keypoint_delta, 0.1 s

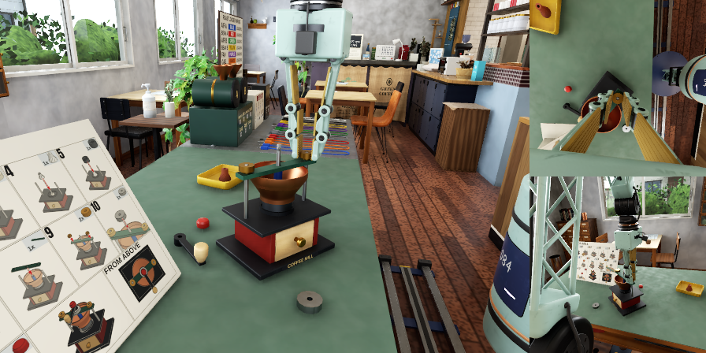R 87 178 682, 0 100 0, 93 0 -36, 25. Camera 380, 1 34 94, 100 -2 0

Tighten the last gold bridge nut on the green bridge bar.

R500500501526500496472500502
